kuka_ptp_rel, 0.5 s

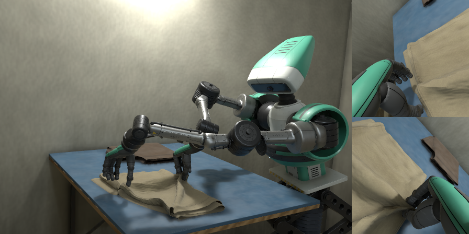R joints 123 -1 -109 83 -92 104 -37, 521 26 838, -1 0 -100, 43 -90 0, 1, tips 16 33 124, 22 50 125, 4 50 126, -13 47 122, -27 49 109. L joints 98 3 -35 22 65 -76 -56, 748 92 855, 4 3 -100, -45 90 1, 62, tips 15 -8 124, 21 -85 126, 4 -85 125, -13 -86 122, -28 -88 109. Torso joints 135. Base. Camera 909 1335 1270, -26 -95 -15, -97 25 5

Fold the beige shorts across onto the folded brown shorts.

R: PTP_REL {A1 -0.02, A2 -0.05, A3 -0.01, A4 -0.08, A5 -0.01, A6 0.00, A7 -0.03}
R: GRIP(0.0)
L: PTP_REL {A1 -3.51, A2 2.18, A3 0.66, A4 7.28, A5 0.89, A6 -3.65, A7 1.60}
L: GRIP(61.8)
